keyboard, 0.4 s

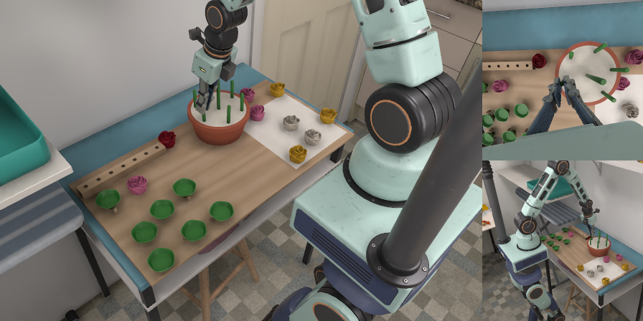R -75 662 843, -21 97 14, 55 0 84, 8. Base. Camera 1586, 2 72 70, 100 -3 0

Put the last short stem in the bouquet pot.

> d1 r7 z12
